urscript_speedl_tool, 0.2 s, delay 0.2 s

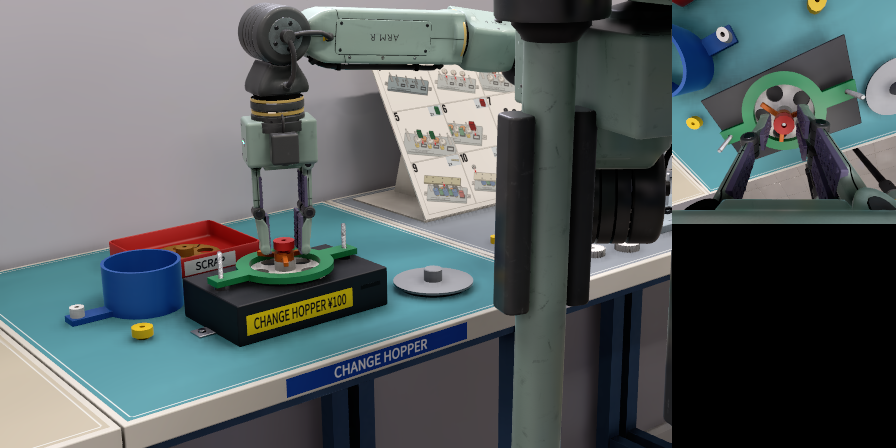R -77 382 1281, 0 100 0, 98 0 21, 32. Base. Camera 479, -1 28 96, 100 3 0

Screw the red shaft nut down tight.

speedl(in_tool([0.000, 0.002, 0.002, 0.02, 0.01, -2.11]), a=5)
rq_move(186)
set_base([0.000, 0.000, 0.00])
